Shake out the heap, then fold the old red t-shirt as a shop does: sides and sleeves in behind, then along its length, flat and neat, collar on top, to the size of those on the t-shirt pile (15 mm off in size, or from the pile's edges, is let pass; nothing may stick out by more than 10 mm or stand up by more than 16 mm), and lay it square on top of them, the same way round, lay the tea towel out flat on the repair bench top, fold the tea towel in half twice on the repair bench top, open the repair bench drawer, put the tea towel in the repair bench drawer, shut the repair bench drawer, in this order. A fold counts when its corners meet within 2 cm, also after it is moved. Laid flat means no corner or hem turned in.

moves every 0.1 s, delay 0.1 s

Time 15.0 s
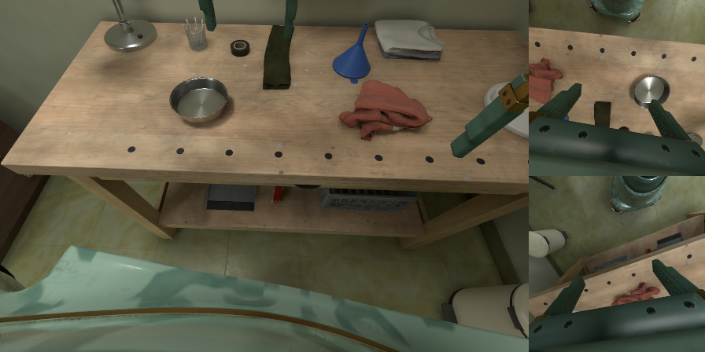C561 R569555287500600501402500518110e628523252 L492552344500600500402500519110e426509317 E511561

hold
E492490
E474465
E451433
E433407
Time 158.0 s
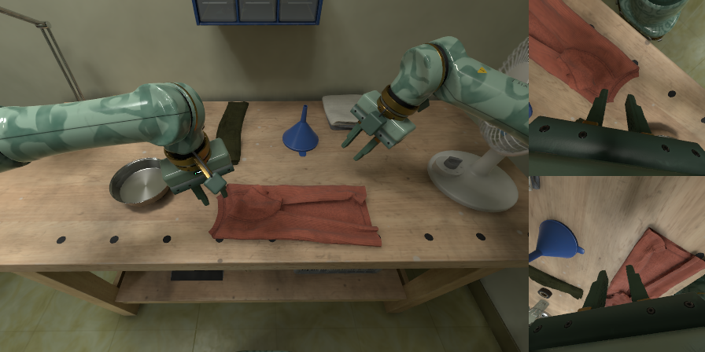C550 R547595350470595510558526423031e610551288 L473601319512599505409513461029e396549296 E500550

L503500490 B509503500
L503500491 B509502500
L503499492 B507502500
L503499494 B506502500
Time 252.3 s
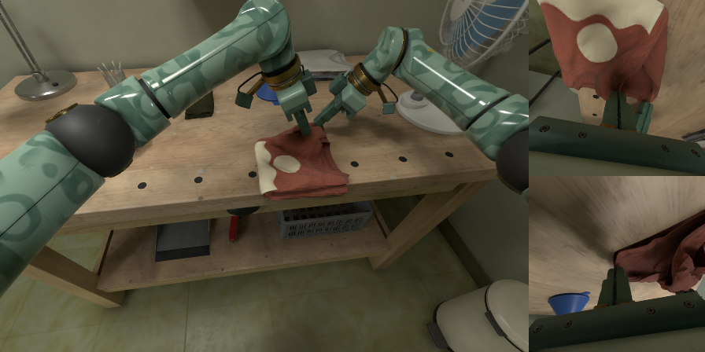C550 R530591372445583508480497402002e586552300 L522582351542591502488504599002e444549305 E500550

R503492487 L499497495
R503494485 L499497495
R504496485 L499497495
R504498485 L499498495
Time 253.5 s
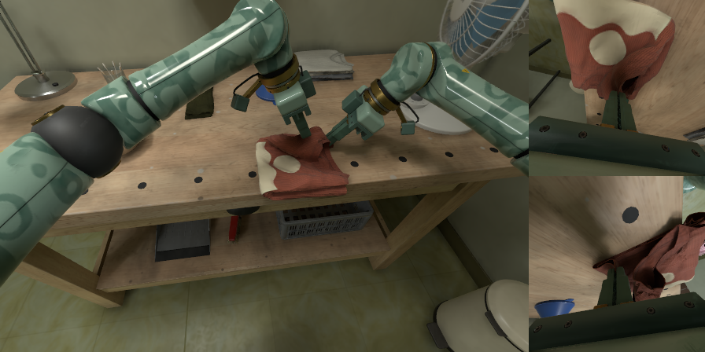C550 R534592354445583508481497402002e603557290 L520580346543590502488503599002e439550305 E500550

R501505492
R500502496 L500499499
hold
hold
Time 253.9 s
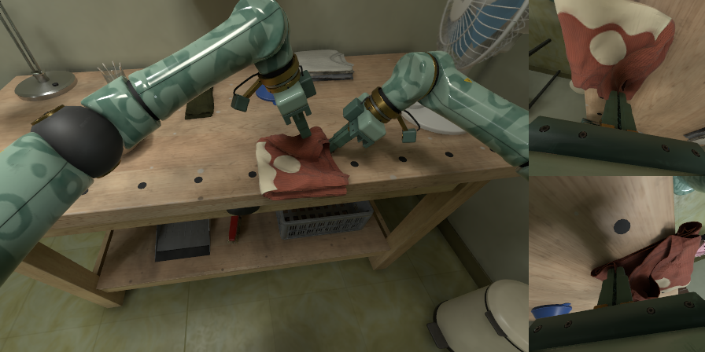C550 R534594352445583508481497402002e605558287 L521580346543590502488503599002e439550305 E500550

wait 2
R501500498
R502500497
R502501497
R502501497
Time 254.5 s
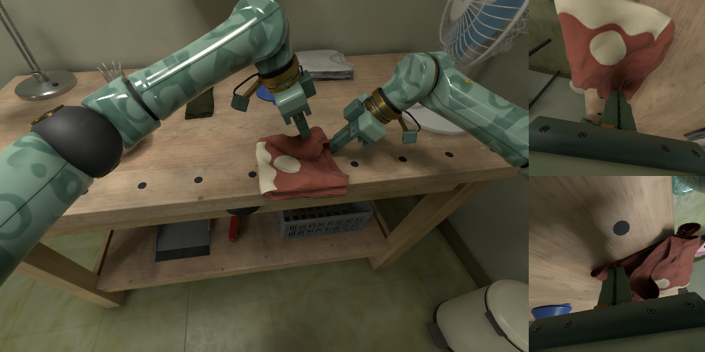C550 R534594351445583508481497402002e605558287 L521580346543590502488503599002e439550305 E500550

R502501497
R502500497499500500500
hold
hold
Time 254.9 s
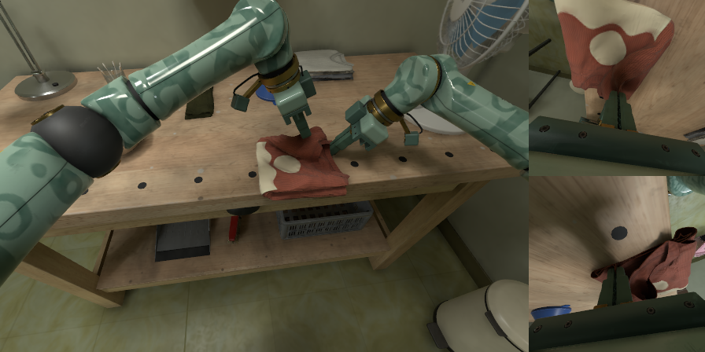C550 R535594350445583508481496402002e606559286 L520580346543590502488503599002e439550305 E500550

hold
hold
R500500500501500500512
hold
R500499499500500500500
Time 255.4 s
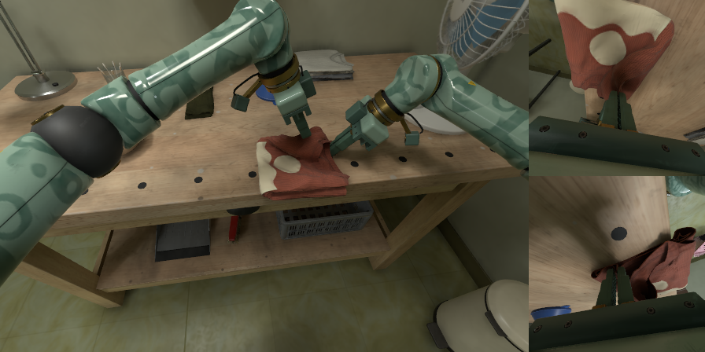C550 R535595350445583508481496402014e606559286 L521580346543590502488503599002e439550305 E500550

R500499499
hold
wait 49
R502497498
R505494497
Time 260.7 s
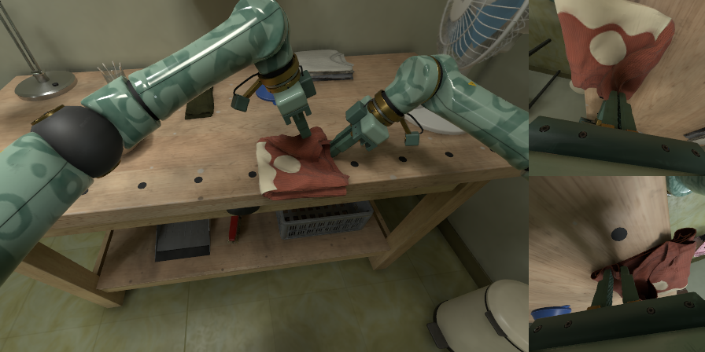C550 R535594350445583508481496402014e606559286 L521580346543590502488503599002e439550305 E500550

R509491497
R511488497
R513485498
R514483500
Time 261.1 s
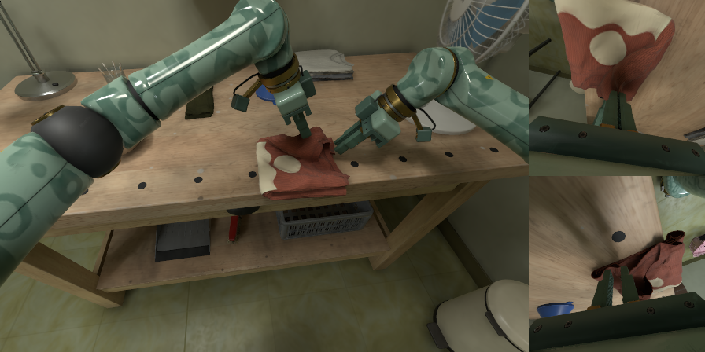C550 R539591349445583508481496402014e609557285 L521580346543590502488503599002e439550305 E500550

R516481503
R516480505
R513483505
R510487504
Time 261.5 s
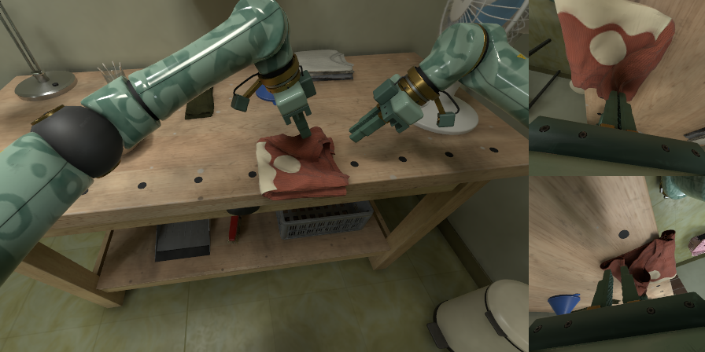C550 R546582351445583508481496402014e611552284 L520580346543590502488503599002e439550305 E500550

R506493503
R502497501
hold
hold
L501500502
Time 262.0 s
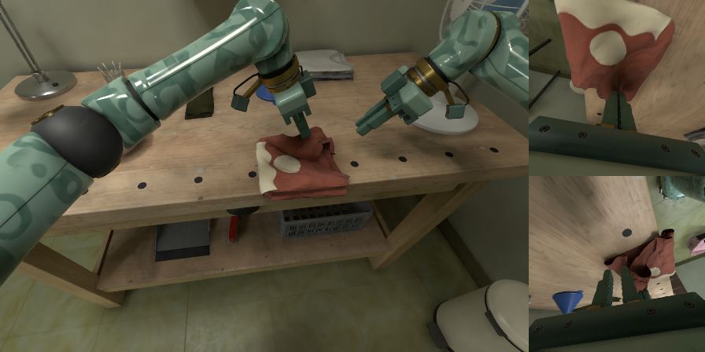C550 R548580352445583507481496402014e611550284 L520580346543590502488503599002e439550305 E500550

L502501506
L503503509
L503505511
L504506511
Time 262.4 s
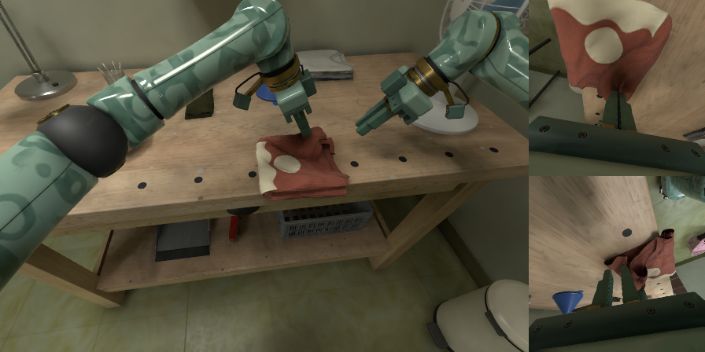C550 R548580352445583508481496402014e611550284 L521581349543590502488503599002e442550305 E500550

L504507511
L504509509
L503511509
L503512508
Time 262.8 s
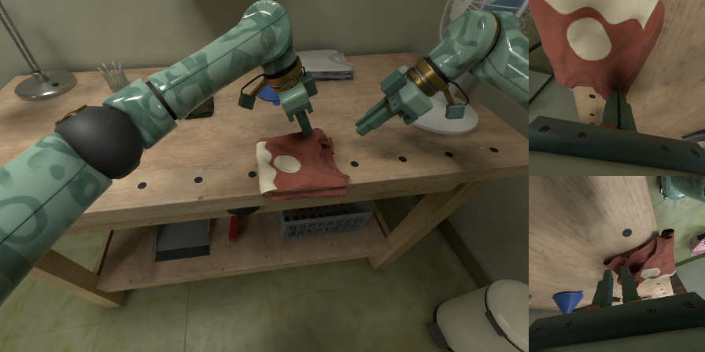C550 R548580352445583508481496402014e611550284 L523585354543590502488503599002e447550305 E500550

L503512507
L503512506
L502512505
L501510504
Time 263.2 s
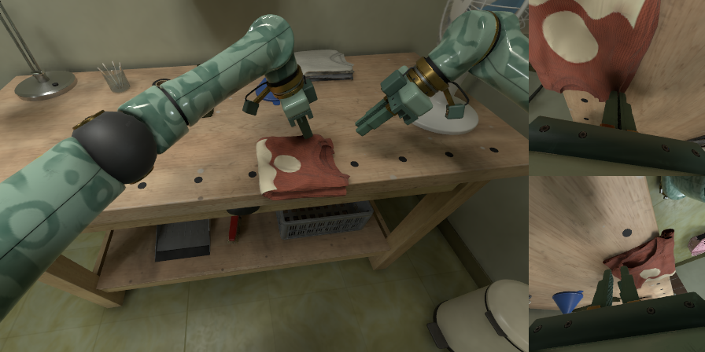C550 R548580352445583508481496402014e611550284 L524590357543590502488503599002e451551304 E500550

L500507502
L500503500
hold
hold
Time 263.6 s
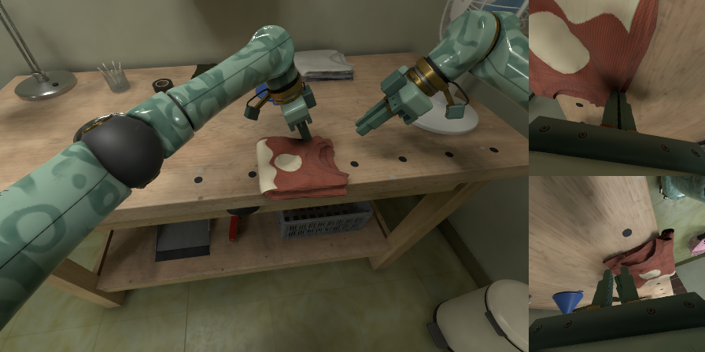C550 R548580352445583508481496402014e611550284 L525594358543590502488503599002e453552303 E500550

hold
L500500500
L501500500
L503499500
L505499501500500501500
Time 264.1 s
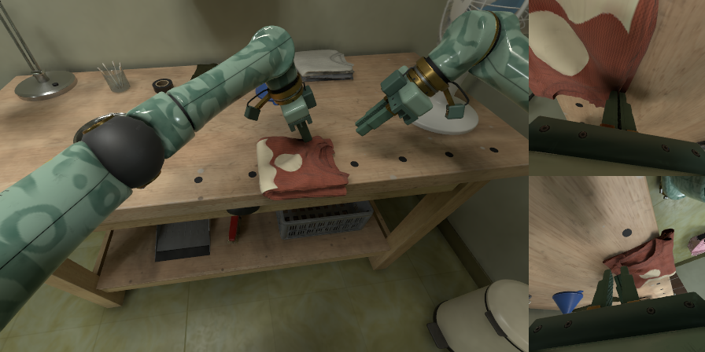C550 R548580352445583508481496402014e611550284 L525594358543590502488503599002e453552303 E500550

L505499501
L504499501500500500500
hold
hold
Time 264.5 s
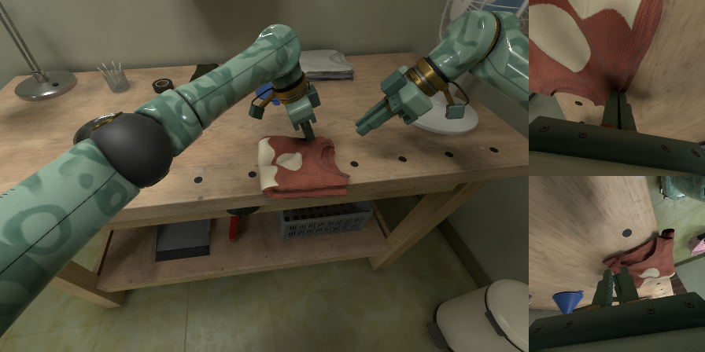C550 R548580352445583508481496402014e611550284 L527594359542591502488503599002e457551303 E500550

hold
hold
L500499500500500500514
hold
hold
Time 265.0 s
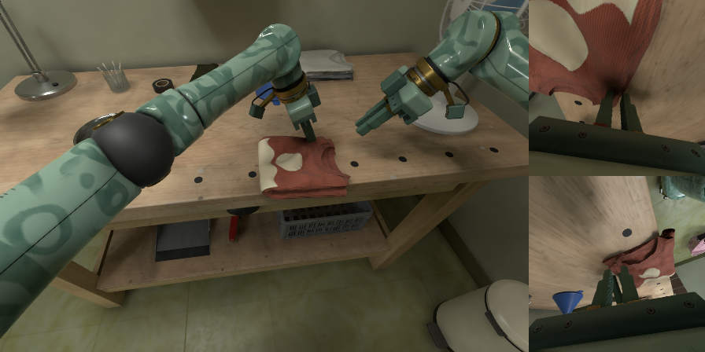C550 R548580352445583508481496402014e611550284 L527594359542591502488503599016e457550303 E500550

hold
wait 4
L499496499
L498491499
L494486499
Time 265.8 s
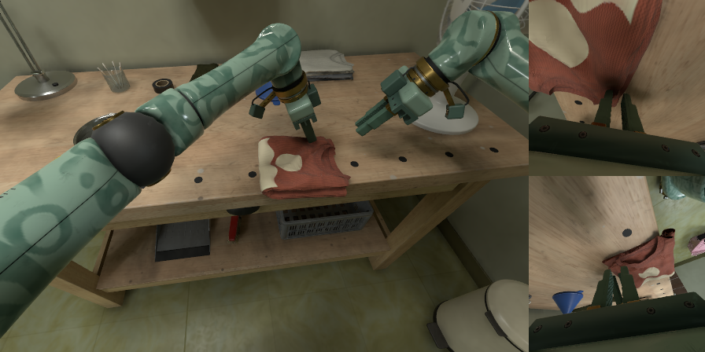C550 R548580352445583508481496402014e611550284 L527593359542591502488503599016e457550303 E500550

L490482497501500500505
L485479494503500501500
L481477489506500502507
L476475478508500502500e452499505
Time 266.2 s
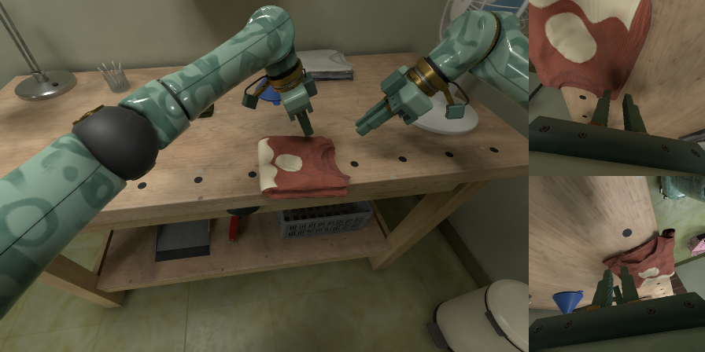C550 R548580352445583508481496402014e611550284 L523586358542591504488501599021e450549304 E500550

L471476469508500502503e446496502
L473480469506500502500
L479484475504501501500
L489492485502501501500
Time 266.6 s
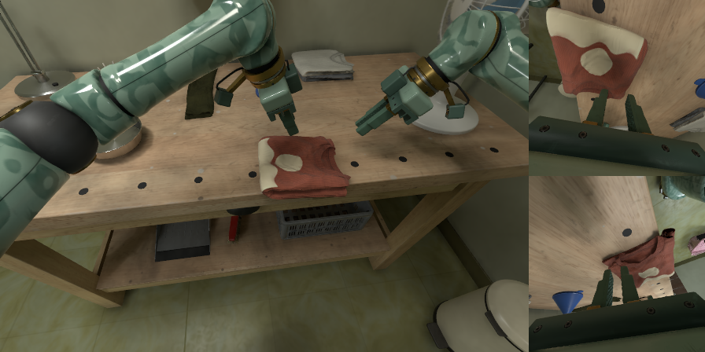C550 R548580352445583508481496402014e611550284 L512576347539591515487489599030e430548305 E500550

hold
hold
R500499499
B499500500
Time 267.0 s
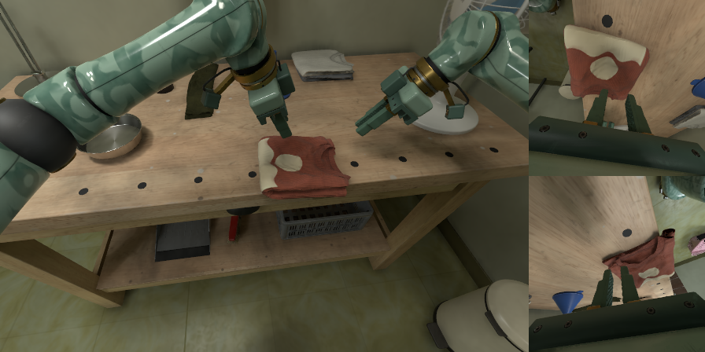C550 R548580352445583508481496402014e611550284 L509574344538591517488487598030e425547305 E500550

B490500500
B477500500
B467500500
B467500500
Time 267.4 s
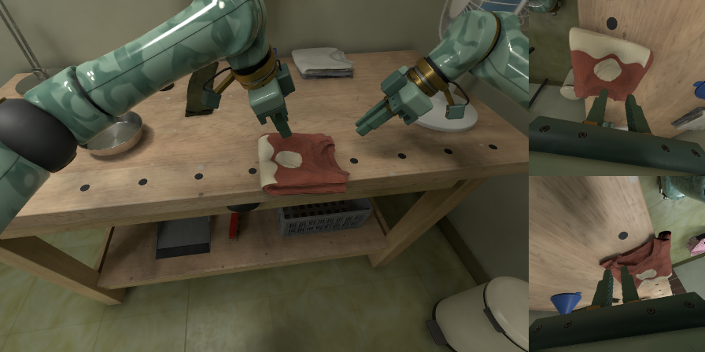C551 R548580351445583507481496402014e611550283 L509575343538591516488487599030e425547303 E500550

B478500500
hold
hold
hold
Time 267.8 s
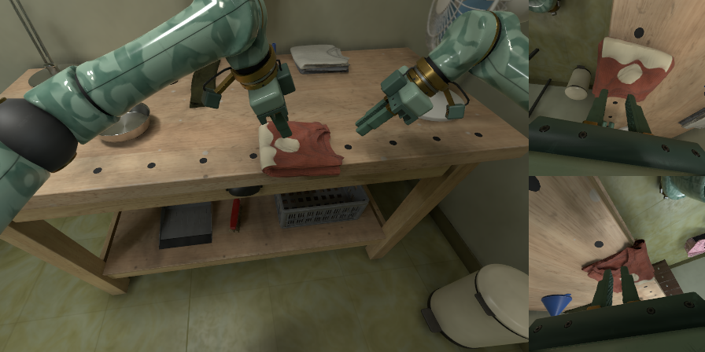C550 R548580352445583508481497402014e611550285 L509574344538591517488486598030e425547305 E500550

hold
hold
hold
hold
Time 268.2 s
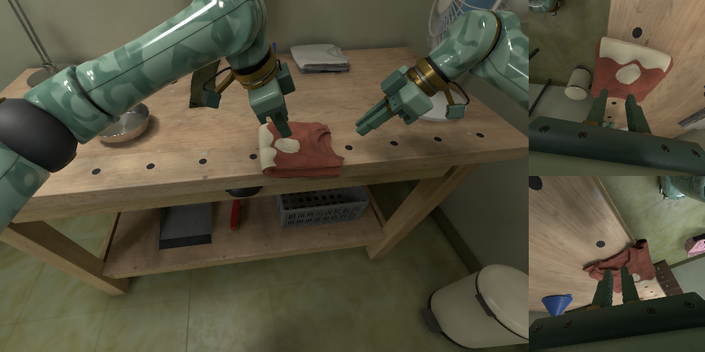C550 R548580352445583508481496402014e611550285 L509574344538591517488487598030e426547305 E500550

R500499501502497498500 L500500498503501500503
R500497502505494496500 L501500496505501501506
R499497504507491494500 L501501495508501502500
R499497506508488493503 L502502493511502502504
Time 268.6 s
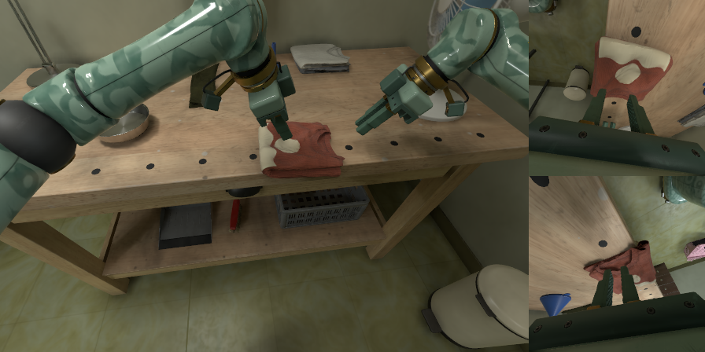C550 R548580352447584508484499401014e611549285 L509574343538590519489484598036e425547305 E500550

R499497507509486492500 L503503492512503502500
R499497506510486492503 L503503493511502502503
R499497506510487492500 L503503494511502502500
R499497506510487491500 L503503494511503502504
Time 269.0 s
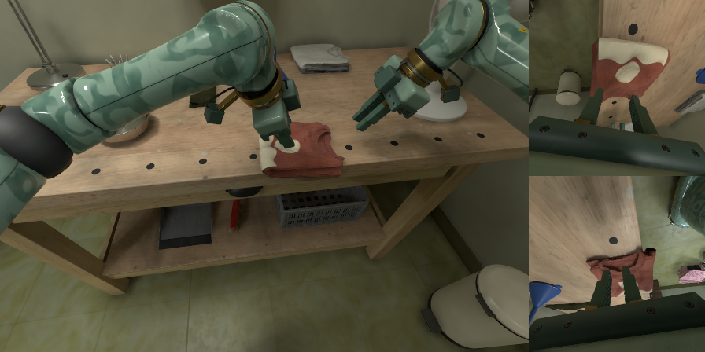C550 R548579355455589510505514401018e608546288 L510576340536587533493467594043e423549304 E500550

R499498506510487491500 L504504493512503502500
R499498506510487492500 L504504493512502502504
R499497506510486492500 L505504493511502502500
R499497506509486492503 L505504494511502502503
